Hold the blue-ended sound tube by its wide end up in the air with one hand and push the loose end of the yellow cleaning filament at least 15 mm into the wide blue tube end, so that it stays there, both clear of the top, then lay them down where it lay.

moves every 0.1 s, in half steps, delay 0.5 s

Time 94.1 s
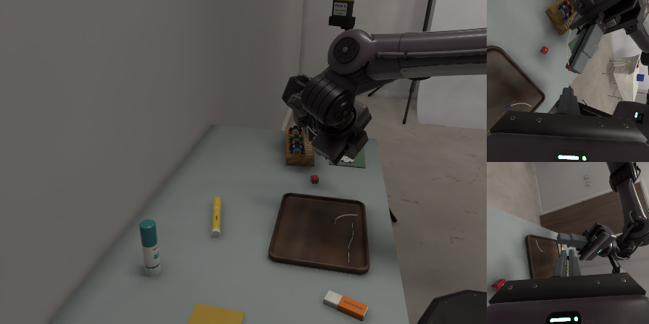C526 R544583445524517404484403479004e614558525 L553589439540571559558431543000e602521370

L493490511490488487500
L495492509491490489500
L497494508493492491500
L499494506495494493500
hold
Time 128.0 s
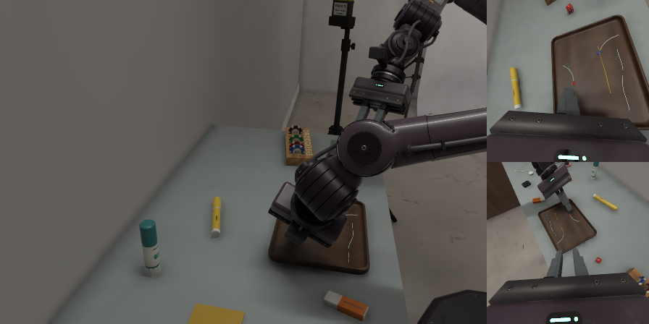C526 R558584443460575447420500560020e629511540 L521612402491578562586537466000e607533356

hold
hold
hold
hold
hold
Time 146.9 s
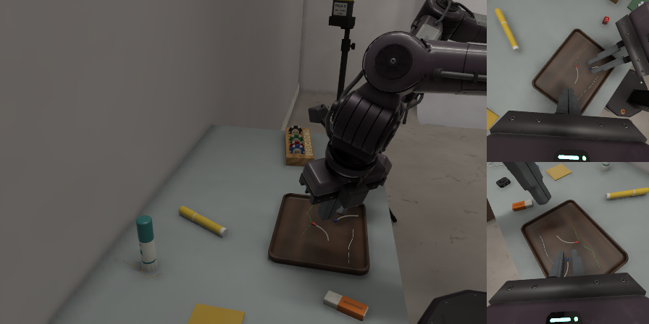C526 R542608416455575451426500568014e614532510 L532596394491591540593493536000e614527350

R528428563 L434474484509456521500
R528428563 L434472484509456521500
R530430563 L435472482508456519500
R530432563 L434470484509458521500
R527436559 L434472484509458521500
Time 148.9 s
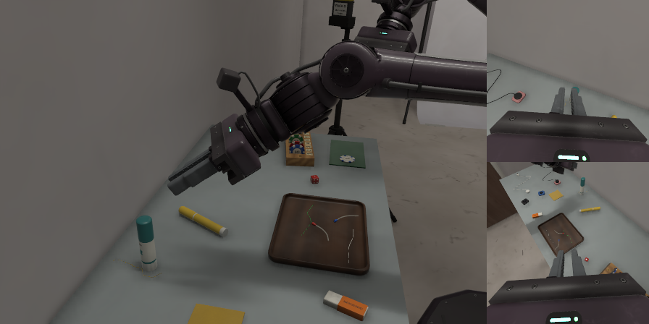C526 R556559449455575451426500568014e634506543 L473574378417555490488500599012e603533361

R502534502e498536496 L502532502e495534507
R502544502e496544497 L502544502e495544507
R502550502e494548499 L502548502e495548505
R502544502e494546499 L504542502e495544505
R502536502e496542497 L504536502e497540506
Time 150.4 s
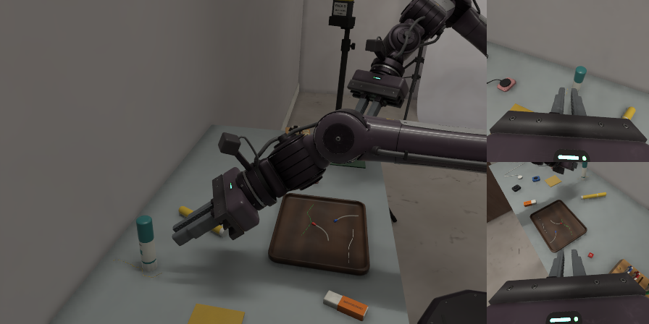C526 R556583449455575451426500568014e634530543 L473599378417555490488500599012e603557361

hold
hold
hold
L502498500500500500534
hold
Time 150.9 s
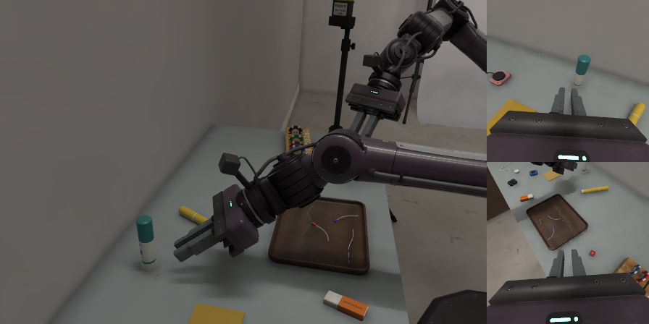C526 R556588449455575451426500568014e634536543 L473604378417555490488500599012e603562361

L504498502
hold
hold
hold
hold
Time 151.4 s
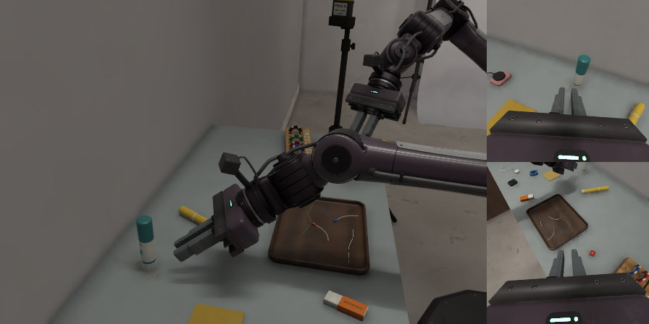C526 R556589449455575451426500568014e634536543 L473604378417555490488500599012e603562361

hold
L497496504500504502500
L484494514499510506500
L468492520499518512500
L452492522500526516500
L448496518500524514500
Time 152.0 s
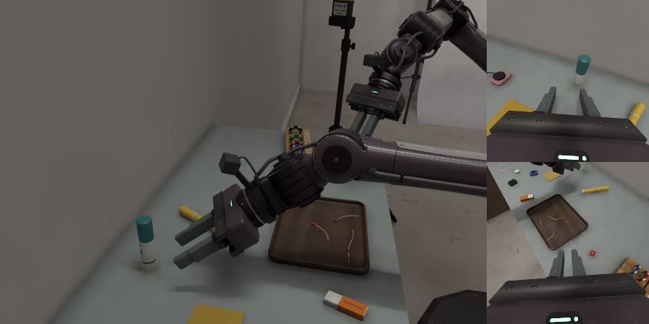C526 R556589449455575451426500568014e634536543 L473604378417555490488500599046e603562361

L451498514
L461498509
L474498505
L488498501
hold
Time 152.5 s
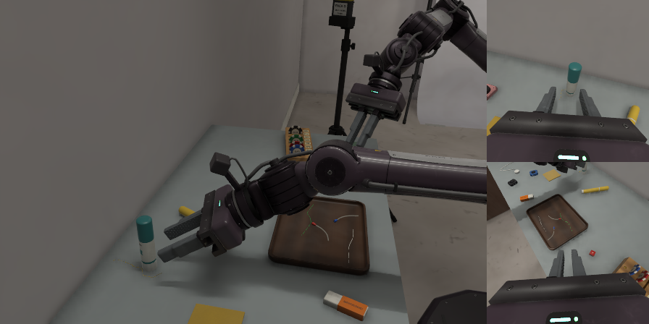C526 R556589449455575451426500568014e634536543 L464603382412547503504500600046e599566366

hold
hold
hold
hold
hold
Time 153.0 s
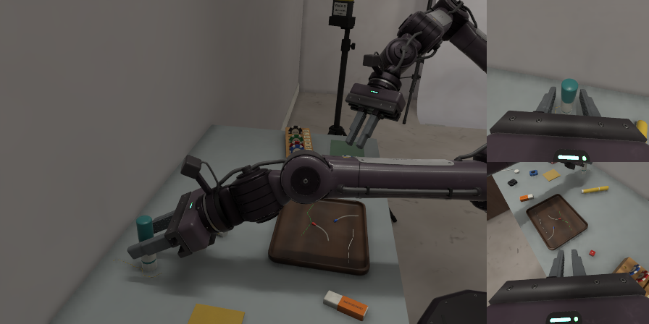C526 R556589449455575451426500568014e634536543 L455604383411546506506500600046e594570378

hold
L508498503
hold
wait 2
L504498502500500500496
hold
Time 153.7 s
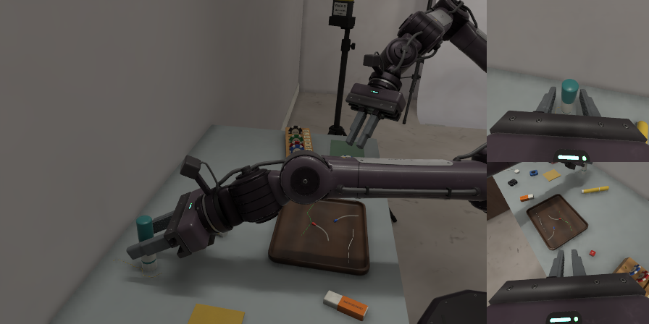C526 R556589449455575451426500568014e634536543 L455604383411545506506500600046e594569378

hold
L506496501
L506496501500500500496
hold
L506498501498500500496
hold
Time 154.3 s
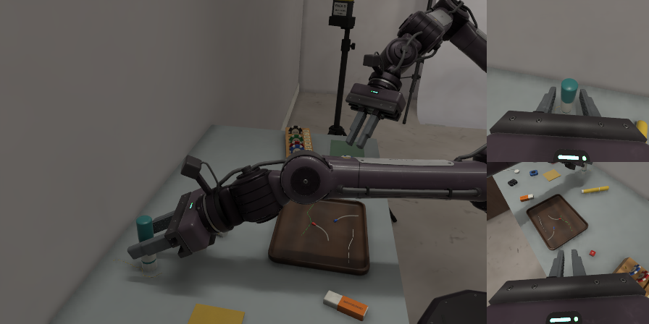C526 R556589449455575451426500568014e634536543 L455604383411545506506500600042e594569378

L504496502500500500496
L504496502
L506498501500500502496
L506498501
L504498502500500500496
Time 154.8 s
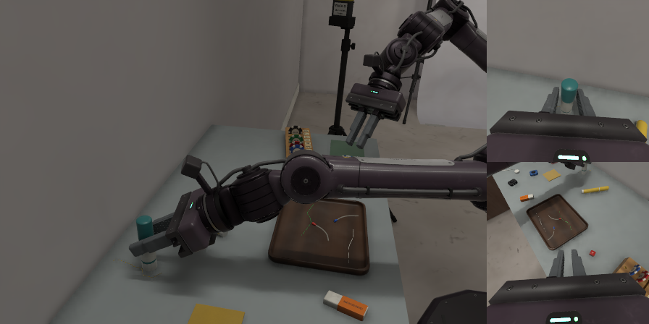C526 R556589449455575451426500568014e634536543 L456604383411546505506500600034e594569377

L504498503
L506498501500500500496
hold
hold
L504498502
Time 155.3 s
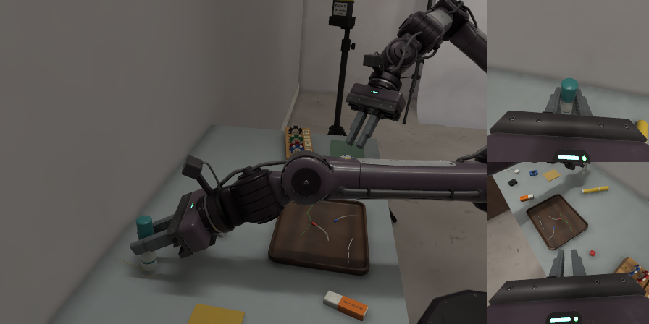C526 R556589449455575451426500568014e634536543 L455604383411545506506500600025e594569377

hold
hold
R511494527500504500500 L506482503
R521486554500508500500 L509466507
R530478579500510500500 L527454525500494500500
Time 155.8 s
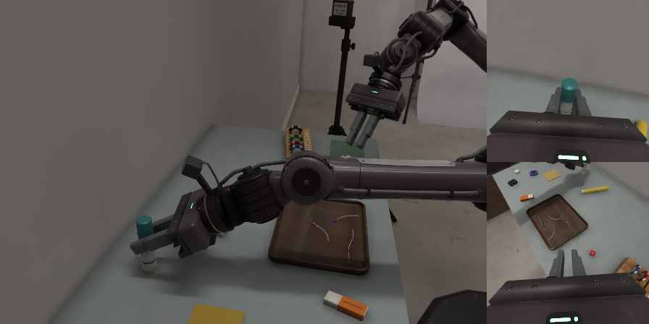C526 R556589449455575451426500568014e634536543 L455604383411545506506500600024e594569377

R535476592500512500500 L546456545500488500500
R538474596500514500500 L559470555500482500500
R536476596500514500500e561506557 L564490561500480500500
R534478597500514500500e565508553 L564498565500480500500
R534478597500514498500 L564500565500480500500e497484512
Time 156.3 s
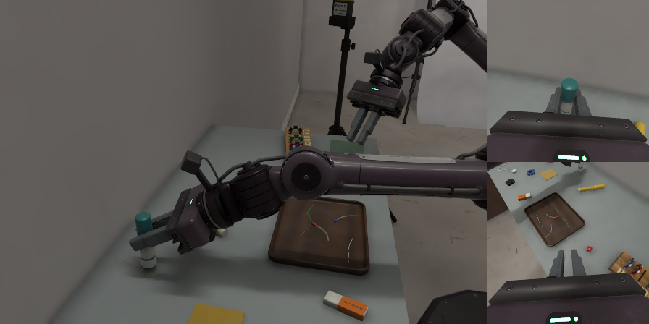C526 R559587457453575453429500570014e640536551 L456600384411545505506500600024e596566374

R533478591500512498500 L564498565500480500500
R528480583502512500500 L562498565500480498500
R524484566502510500500 L562500567500478498500
R518488546500506500500 L564502565500478500500
R509494523 L564502565500478500500
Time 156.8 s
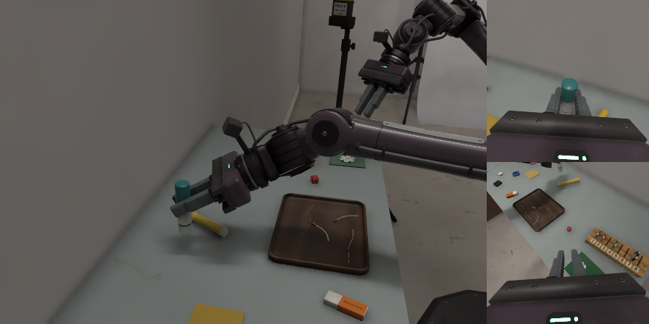C526 R568580483447574459439500579014e658538568 L472595400411545490488500599024e600560368

L562500563500478498500
R502498500 L555502554500482498500
L546504545500486498500e490488570
L541504543500486498500e504456580
L539514540500488500500e512444583
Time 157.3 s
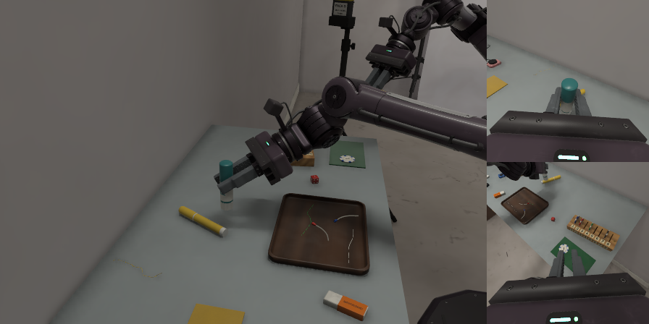C526 R575576501444574464446500584014e669543575 L490595418415545473470500595024e596558379

L536528532500490500500e513460573
L524534517e508484549
L511528505500496500500e503500526
L502520498e500504514
L502510498e501498510
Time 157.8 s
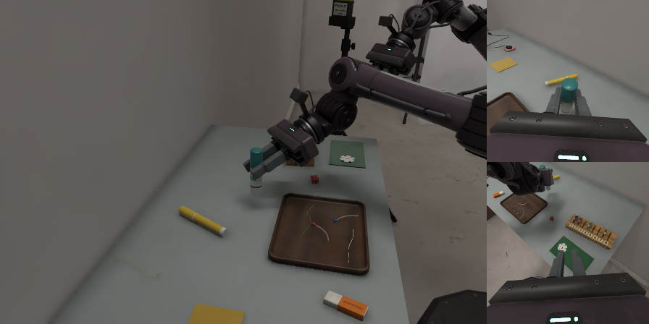C526 R575576502444574464446500584014e669543575 L503595432420545461456500590024e595550399

L502504498e501500506
Le500502502
hold
hold
hold
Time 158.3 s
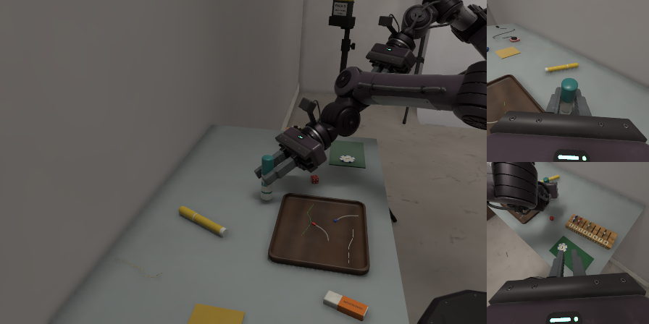C526 R575576502444574464446500584014e669543575 L507603436422545457452500588024e596547406

hold
L502498496
R502498496 L499500494
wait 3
L502498498502500500516
hold
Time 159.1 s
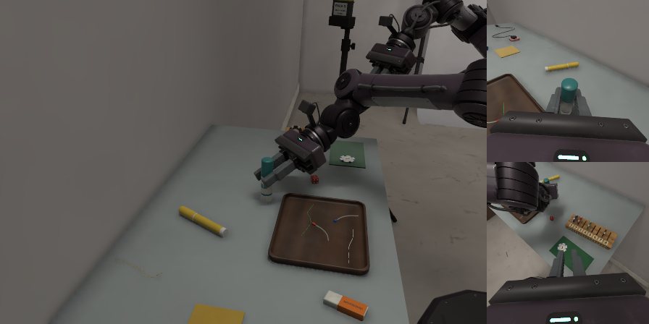C526 R575576502444574464446500584014e669543575 L506603435422545457452500588024e596547406

hold
hold
hold
hold
hold
hold
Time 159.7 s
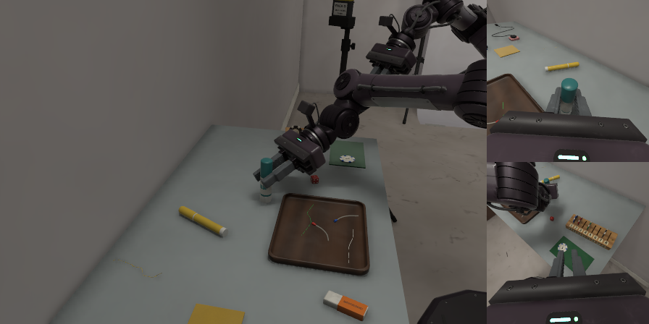C526 R575576502444574464446500584014e668543575 L506604435422545458452500588025e596547406

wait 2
L510492503
L523478509e512478513
L532464502e521460510
L533456476e524456481
L518462446500504498500
L490478419500510498500
L472492403502514496500
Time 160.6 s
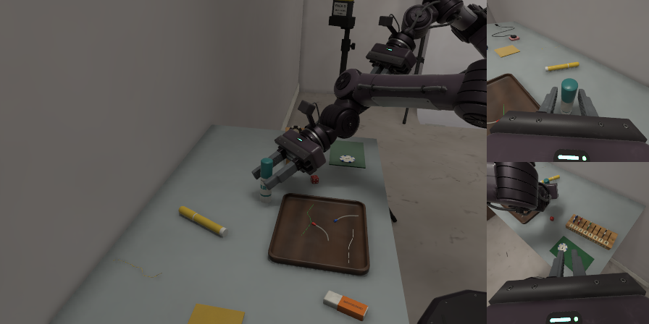C526 R574576501444574464446500584014e668543575 L508602436422545458452500588040e598544407

L468496399502518496500
L466496403502520496500e524524380
L465500408502520496500e520550383
L453506413502520496500e518562399
L440514423502520496500e512564428
